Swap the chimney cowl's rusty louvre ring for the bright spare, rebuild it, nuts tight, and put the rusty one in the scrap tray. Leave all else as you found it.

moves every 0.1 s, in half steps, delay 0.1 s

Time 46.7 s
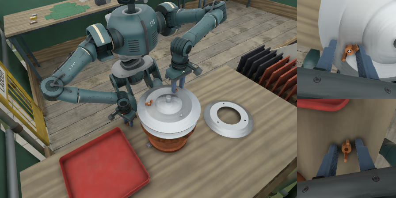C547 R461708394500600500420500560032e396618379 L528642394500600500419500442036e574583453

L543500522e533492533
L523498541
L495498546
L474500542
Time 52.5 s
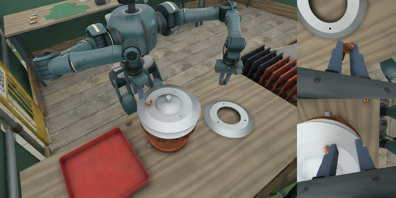C547 R486634380500600501443499582032e411588376 L590657415500600500402500522014e602597490

R535508478 L590558531498538498500
R514514490 L588562529498538500500
L586566529500538500500
L584570528500538498500
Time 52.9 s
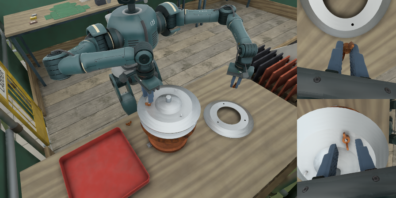C547 R495635375500600500446500584032e419587374 L609670422500600500412500548014e604604497

L578576527500538498500
R500500500 L573580524500538498500
L561588520500538498500
L550594516500538498500
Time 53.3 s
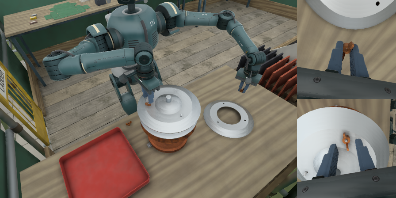C547 R495635375500600500446500584032e419587374 L626686427499600500429499570014e604611497

L529588510500528498500
L512574502498516500500
L502552498498508500500
L500530500
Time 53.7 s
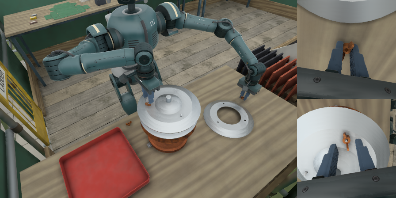C547 R495635375500600500446500584032e419587374 L633704429500600500444500583014e602621492

L498514500
hold
hold
hold
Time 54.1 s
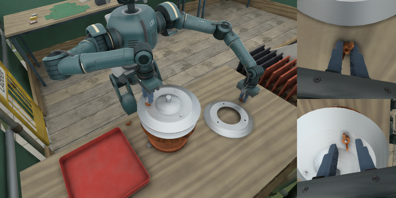C547 R494635375500600500446500584032e419587374 L633707429500600500445500584014e602623491

hold
R502500498
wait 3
R502518498500502500500 L498506500
R504536499500504500500 L498502500500500500518
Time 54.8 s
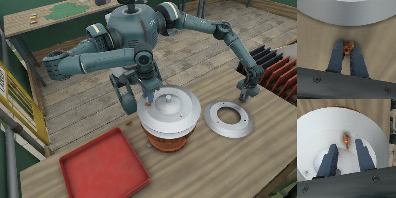C547 R495635375500600500446500584032e419587374 L633707429500600500446500584014e602623491

R502542498
R500534500
R498520502 L500498500
R500506500
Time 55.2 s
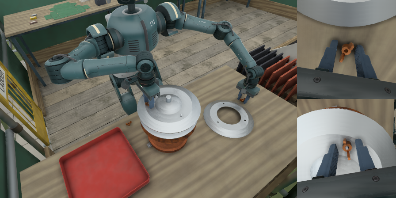C547 R495643375500600500447500585032e419590373 L633708429500600500446500584032e602623491

hold
R500500500500500500468
R500500500
hold
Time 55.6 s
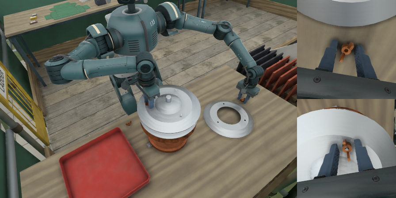C547 R495644375500600500447500585024e419591373 L633708429500600500446500584032e602623491

hold
hold
hold
R502500498500492500500
R502500498500454500500
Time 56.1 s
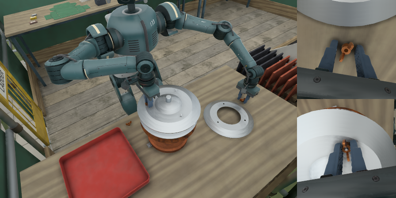C547 R495644375500600500447500585015e419591373 L633708429500600500446500584032e602622491

R500500498500414500500
R500500498500392500500e500508498
R500500498498386500500
R502500498498386500500
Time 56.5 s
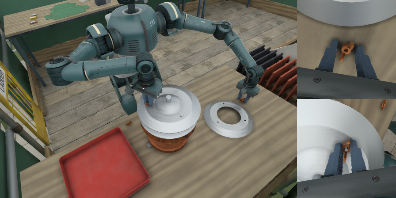C547 R495644375500600500412500548015e420592373 L633708429500600500445500584032e602622491

R502500498500386500500e502506498
R502500498500388500500
R502500498500394500500
R500500498500432500500
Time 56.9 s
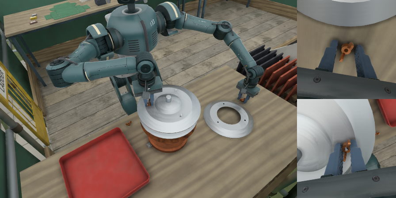C547 R495644375500600500405500469014e420594372 L633708429500600500446500584032e602622491

R502500498498474500500
hold
hold
R502500498500502500522
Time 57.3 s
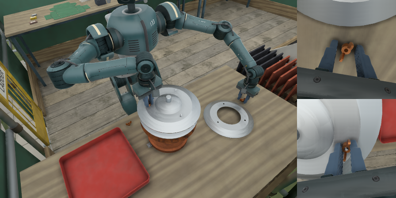C547 R495644375500600500419500441014e420595372 L633708429500600500445500584032e602622491

hold
hold
hold
hold
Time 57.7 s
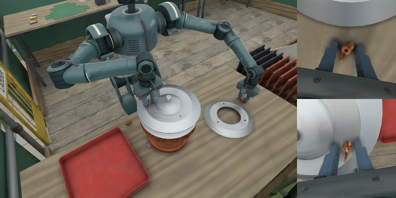C547 R495644374500600500419500442033e420595372 L633708429500600500445500584032e602622491

hold
R496500501
R480496510
R462492517
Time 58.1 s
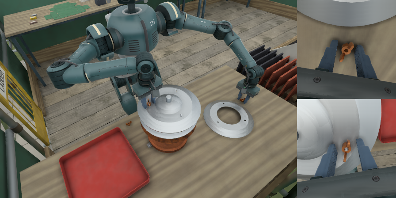C547 R494644375500600500419500442036e420595372 L633708429500600500445500584032e602622491

R453492501
R455496477
R479500461500500500500
R505502454e506496499
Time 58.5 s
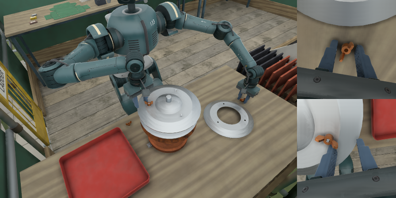C547 R486642374500600500419500442036e411596374 L633708429500600500445500584032e602622491

R525500456
R535500464
R544500494
R545500523
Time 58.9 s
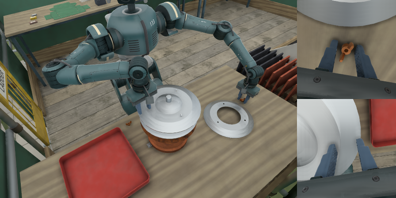C547 R491643366500600500419500442036e415595373 L633708429500600500446500584032e602622491

R523498539
R495500546
R474500542
R463500534
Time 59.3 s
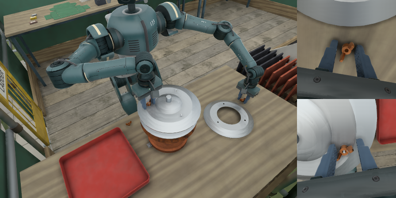C547 R494642374500600500419500442036e419594372 L633708429500600500445500584032e602622491

R458500506
R457500478
R477500461
R503500454e506496499
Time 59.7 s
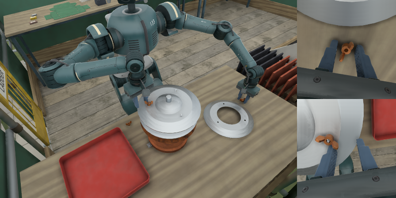C547 R486642374500600500419500442037e411596374 L633708429500600500445500584032e602622491

R525500456
R535498464
R544500492
R545500523
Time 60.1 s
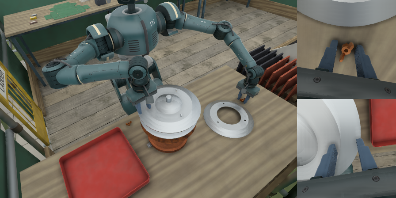C547 R491642366500600500419500442036e415595373 L633708429500600500446500584032e602622491

R523500539
R496500544
R474500542
R463500534
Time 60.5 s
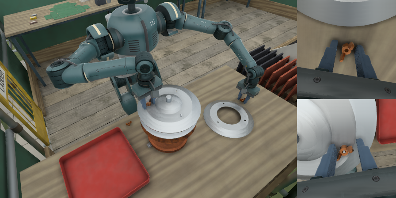C547 R494642373500600500419500442036e419594372 L633708429500600500445500584032e602622491

R458498506
R457498478
R477500461e477500506
R503500454e506496499
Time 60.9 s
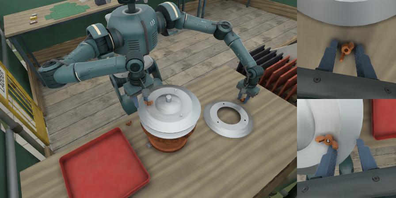C547 R486642374500600500419500442037e411596374 L633708429500600500445500584032e602622491

R527500456e528498493
R535500464e536494493
R544500492e542496492
R543500522e542494494
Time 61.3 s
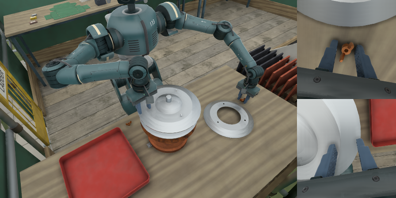C547 R491642366500600500419500442036e415595373 L633708429500600500446500584032e602622491

R523500539
R495500546
R474500542
R463500534
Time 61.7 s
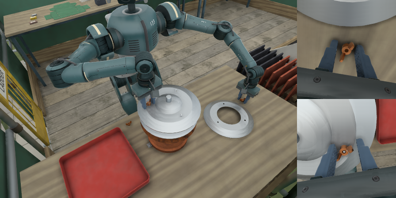C547 R494642374500600500419500442036e419594372 L633708429500600500445500584032e602622491

R458500506
R457500478
R477500461
R503500454
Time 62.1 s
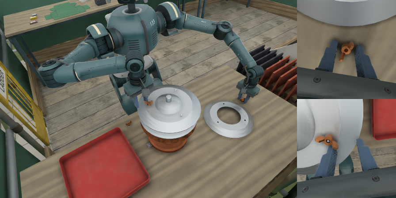C547 R486642374500600500419500442037e411595374 L633708429500600500445500584032e602622491

R525500456
R535500464
R544500492
R545498519
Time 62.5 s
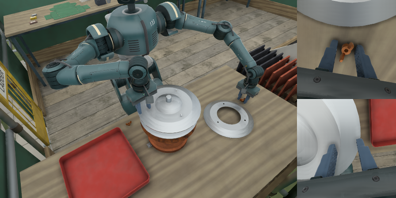C547 R491642366500600500419500442036e415596373 L633708429500600500446500584032e602622491

R533498520e527492497
R514500511e510492500
hold
hold
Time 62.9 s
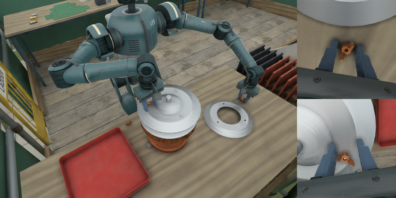C547 R496642369500600500419500442036e421594372 L633708429500600500445500584032e602622491

hold
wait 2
R498500502
hold
hold
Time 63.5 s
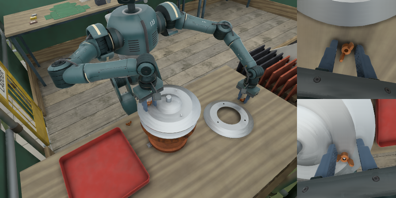C547 R496642369500600500419500442036e421594372 L633708429500600500445500584032e602622491

hold
R492500519
R485500536500500500493
R490502533
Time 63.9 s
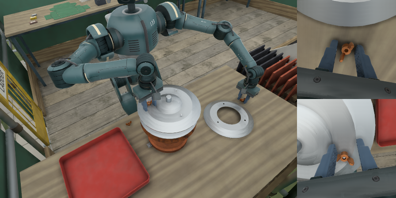C547 R496642370500600500419500442036e420594372 L633708429500600500445500584032e602622491

R501506514
R507506503
R504502501
hold
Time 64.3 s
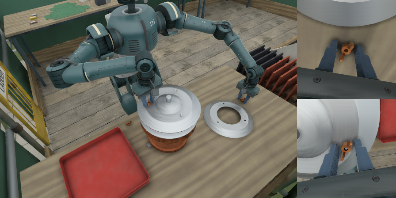C547 R495643375500600500419500442029e420594372 L633708429500600500446500584032e602622491

R500500500500500500471
R500500500
hold
hold
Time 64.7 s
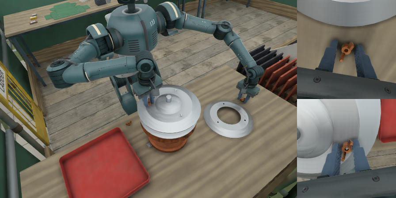C547 R495643375500600500419500442018e420594372 L633708429500600500446500584032e602622491

hold
hold
R500498500 L500498500
R500490500 L500488500
R500478500 L500474500
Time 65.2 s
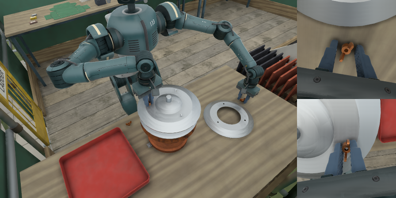C547 R495642375500600500419500442014e420594372 L633707429500600500446500584032e602622491

R500468500 L498448500500502500500e508466514
R498462500 L493428497500504500512
R484464497500504500500 L478412490500506500500
R465470489500512500500 L459408482502510500500
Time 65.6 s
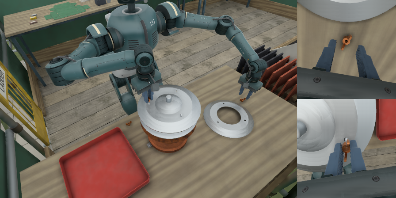C547 R495635375500600500419500442014e420592373 L632695429500600500447501585042e603616494

R434486481500522500500 L442412473502510500500
R409500475500528500500 L433420467500510502500
R396512470500532500500e401518530 L425426465500510502500
R394520470500534500500e404522537 L421430465500512500500
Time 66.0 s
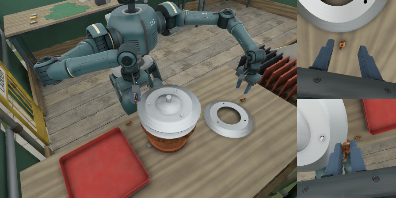C547 R479633370500600500410500456014e408593375 L620677423500600500454500589044e604608496

R394524470502534500500e409526542 L418436462500512500500
R394528470502532502500 L416440460500510502500
R396530470500532502500 L414444459500510502500e489470463
R396534470500534500500 L412446459500512500500e485470459
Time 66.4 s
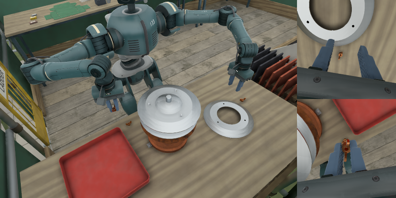C547 R456639364500600500402500480014e388598384 L602663415500600500461500592044e603602492

R396536468500534500500 L412448459500512500500e482472454
R398540469500534502500 L410450459502510502500e477474447
R400542471500534502500 L410450459502510502500e474472446
R400544471500532500500 L410454459500512500500
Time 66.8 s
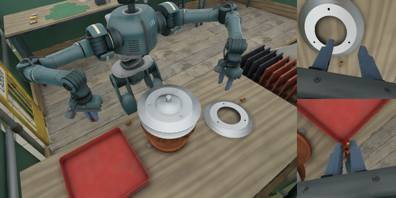C547 R434647357500600500400500505014e373605396 L583652406500600500469500595044e599596482

R400546471500532500500 L408456458500512500500
R402550471500534502500 L406456458500510500500
R406552472500534502500 L409458456500510502500
R405556474498534500500 L407460456500510502500
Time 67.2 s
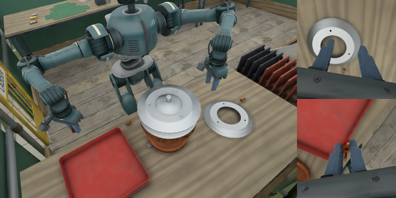C547 R413657351500600501405500530014e365609407 L563642398500600500476500597044e592591470

R407560474498532500500 L407462456500510500500
R411564475500532500500 L406464458500512500500
R417568474500534500500 L407468456498512500500
R419574475500534500500 L405470456498510500500
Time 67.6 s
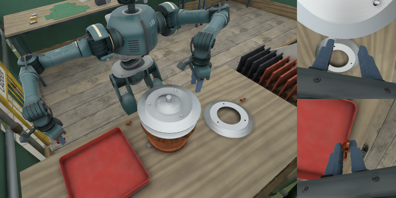C547 R394670345500600501415500552014e362611413 L543634388500600500485500599044e580587457

R425582478498534502500 L403472455500510500500
R432588481498534502500 L405476456500512502500
R446594484500532500500 L418488462500510502500
R460596486500530500500 L435500469500508500500
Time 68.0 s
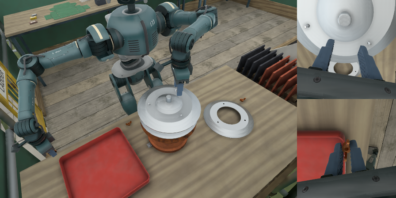C547 R378689341500600500431500572014e362610412 L523629379500600500493500600044e563584445

R473588491500528500500 L461510480
R486572497498522500500 L483514491498502500500
R496550499498512500500 L496510497
R500530500
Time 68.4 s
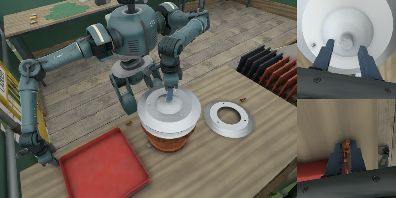C547 R373706339500600500445500584014e367611404 L515631376500600500496500600044e553585440

R500514500
R500510500
hold
hold
hold
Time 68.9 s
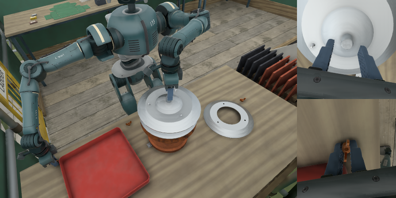C547 R373708339500600500446501584014e368612402 L515631376500600500496500600044e554585440

hold
hold
L499500496
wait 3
R500506500 L498510502
R500502500502500500518 L497520504e508500501
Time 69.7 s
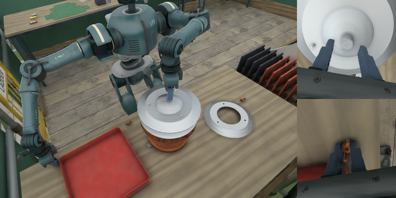C547 R373708339500600500446501584014e368612402 L515631376500600500496500600044e553585440

L500528502
L500532500
L500530500
L500520500
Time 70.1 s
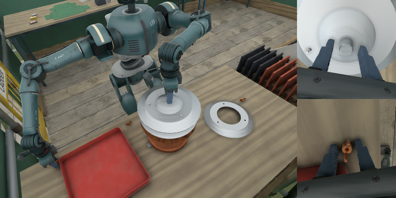C547 R373708339500600500446500584032e369612402 L515637376500600500496500600044e555587440

L500510500
hold
hold
L500500500500500500460
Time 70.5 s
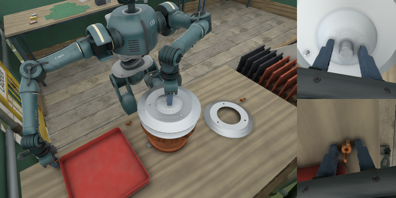C547 R373708339500600500446500584032e369611402 L515639376500600500496500600044e556588440

L500500500500500500460
L500500500500500500460
hold
hold
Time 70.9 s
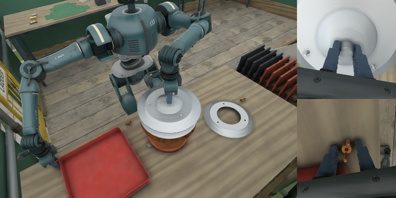C547 R373708339500600500446500584032e369611402 L515639376500600500495500600024e556588440

hold
L500494500
L500482500
L500458500
L500434502
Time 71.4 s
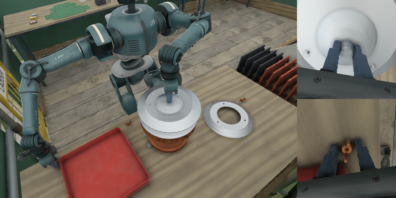C547 R373708339500600501446500584032e369611402 L515637376500600500496500600023e555588440

L508424510
L526432525
L548452546
L569472566
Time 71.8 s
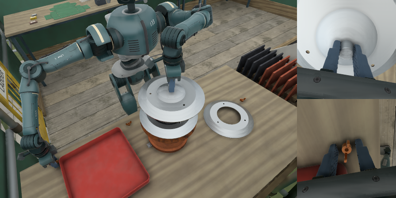C547 R373708339500600501446500584032e369611402 L519623380500600500496500600023e556581443

L579488576
L583500579
L581508578
L581514578e579508580
